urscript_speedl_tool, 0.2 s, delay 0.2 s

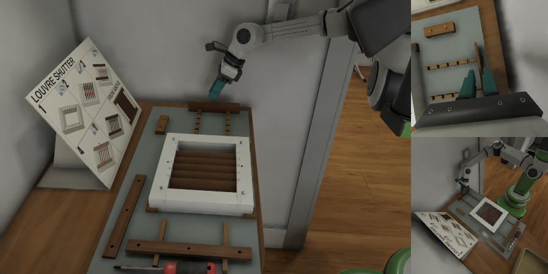R 41 528 1057, -44 90 3, 7 0 100, 20. Base. Camera 617, 1 56 83, 100 -2 0

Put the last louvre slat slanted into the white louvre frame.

speedl(in_tool([-0.023, 0.000, 0.047, 0.00, 0.00, 0.00]), a=5)
rq_move(201)
set_base([0.000, 0.000, 0.00])
